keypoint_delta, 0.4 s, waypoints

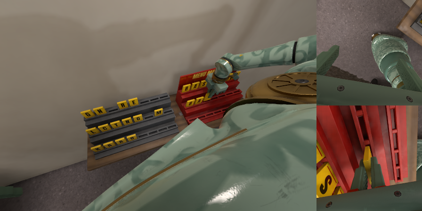R 299 525 429, 1 100 0, 32 -1 -95, 8. L -428 386 -57, 0 100 0, 79 0 62, 110. Base. Head -38 56. Camera 1455, 0 83 56, 100 0 0

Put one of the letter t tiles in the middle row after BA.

R500508499502500493496500508 L500500500 B500500500
